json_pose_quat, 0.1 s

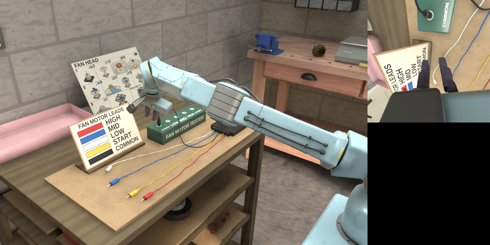R 828 10 959, 33 -15 -93, -92 -24 -29, 19. Base. Camera 18 790 1484, 57 -69 -45, -77 -64 0
{"arm": {"position": [0.828, 0.010, 0.959], "rotation": [0.045, -0.768, 0.613, -0.181], "gripper": 0.019}, "base": [0.000, 0.000, 0.000]}

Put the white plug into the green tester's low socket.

{"arm": {"position": [0.825, 0.022, 0.955], "rotation": [0.086, -0.737, 0.657, -0.134]}}
